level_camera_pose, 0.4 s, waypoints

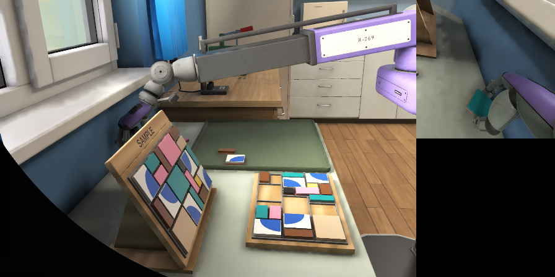R -224 381 1007, 0 100 0, -82 0 -57, 47, tips 15 16 122, 23 79 123, 7 78 123, -8 28 68, -17 30 58. Base. Camera 1205, -1 33 94, 100 4 0
R444595502500600500418500443047t500500500i500500500m500500500r500500500l500500500 B500500500

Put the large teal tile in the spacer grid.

R446594501500600500417500444032t500510499i500497500m500492498r500500495l501501499
